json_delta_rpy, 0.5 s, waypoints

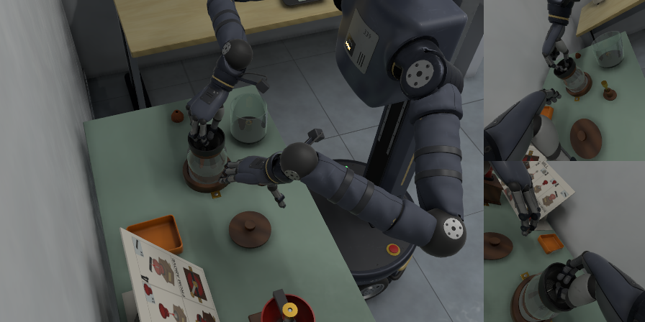R 534 44 144, 12 6 -99, 86 50 13, 11, tips 15 34 124, 24 59 125, 6 60 126, -10 43 56, -22 42 51. L 470 240 152, 0 0 -100, -58 82 0, 96, tips 15 24 116, 21 -118 117, 4 -118 119, -13 -119 114, -28 -114 95. Camera 725 893 1107, -20 -60 -77, -95 31 1

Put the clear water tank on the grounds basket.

{"right": {"position": {"x": -10.0, "y": -42.6, "z": 69.4}, "rotation": {"roll": -0.1, "pitch": 1.4, "yaw": -2.3}, "grip": 0.56, "thumb": {"thumb_x": 0.0, "thumb_y": -24.8, "thumb_z": 0.0}, "index": {"index_x": 0.0, "index_y": 25.2, "index_z": 0.0}, "middle": {"middle_x": 0.0, "middle_y": 24.2, "middle_z": 0.0}, "ring": {"ring_x": 0.1, "ring_y": -2.6, "ring_z": 8.7}, "little": {"little_x": 0.8, "little_y": -2.6, "little_z": 7.1}}, "left": {"position": {"x": -20.5, "y": -71.2, "z": 36.7}, "thumb": {"thumb_x": 0.0, "thumb_y": 0.3, "thumb_z": -0.1}, "index": {"index_x": -0.2, "index_y": -0.4, "index_z": 0.4}, "middle": {"middle_x": 0.0, "middle_y": 0.0, "middle_z": -0.1}, "ring": {"ring_x": 0.0, "ring_y": 0.0, "ring_z": -0.1}, "little": {"little_x": -0.3, "little_y": -1.1, "little_z": -1.1}}}
